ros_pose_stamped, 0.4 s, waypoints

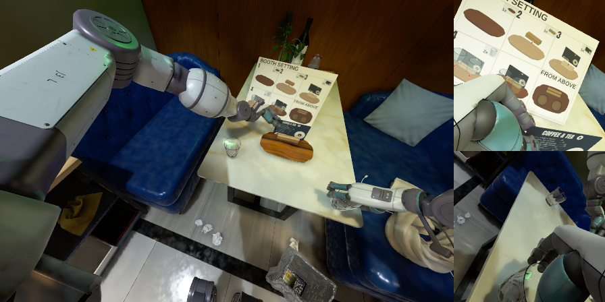R 527 -363 788, 30 -11 -95, 27 96 -3, 88, tips 21 4 153, 30 113 155, 6 111 155. L 854 -84 816, -2 -82 -57, -100 -3 9, 0, tips 21 -46 153, 29 -64 155, 6 -67 155. Base. Camera 220 19 1344, 59 16 -79, 26 -97 0
right_pose: {position: {x: 0.5275, y: -0.3634, z: 0.7884}, orientation: {x: 0.131, y: 0.978, z: -0.036, w: 0.159}}
right_gripper: {position: 0.0884}
right_thumb: {thumb_x: 0.0214, thumb_y: 0.0035, thumb_z: 0.1534}
right_index: {index_x: 0.0297, index_y: 0.1134, index_z: 0.1551}
right_middle: {middle_x: 0.0059, middle_y: 0.1113, middle_z: 0.1547}
left_pose: {position: {x: 0.8540, y: -0.0835, z: 0.8164}, orientation: {x: 0.651, y: -0.601, z: 0.306, w: 0.349}}
left_gripper: {position: 0.0000}
left_thumb: {thumb_x: 0.0213, thumb_y: -0.0457, thumb_z: 0.1534}
left_index: {index_x: 0.0294, index_y: -0.0644, index_z: 0.1548}
left_middle: {middle_x: 0.0057, middle_y: -0.0672, middle_z: 0.1545}
base: {forward: 0.0000, left: 0.0000, turn_left: 0.000}

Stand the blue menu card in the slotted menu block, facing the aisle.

right_pose: {position: {x: 0.5275, y: -0.3635, z: 0.7886}, orientation: {x: 0.131, y: 0.978, z: -0.036, w: 0.159}}
right_gripper: {position: 0.0765}
right_thumb: {thumb_x: 0.0214, thumb_y: 0.0099, thumb_z: 0.1534}
right_index: {index_x: 0.0297, index_y: 0.1086, index_z: 0.1551}
right_middle: {middle_x: 0.0060, middle_y: 0.1031, middle_z: 0.1548}
left_pose: {position: {x: 0.8540, y: -0.0830, z: 0.8458}, orientation: {x: 0.649, y: -0.603, z: 0.307, w: 0.348}}
left_gripper: {position: 0.0116}
left_thumb: {thumb_x: 0.0215, thumb_y: -0.0391, thumb_z: 0.1534}
left_index: {index_x: 0.0295, index_y: -0.0753, index_z: 0.1554}
left_middle: {middle_x: 0.0057, middle_y: -0.0748, middle_z: 0.1545}
base: {forward: -0.0001, left: -0.0001, turn_left: 0.000}
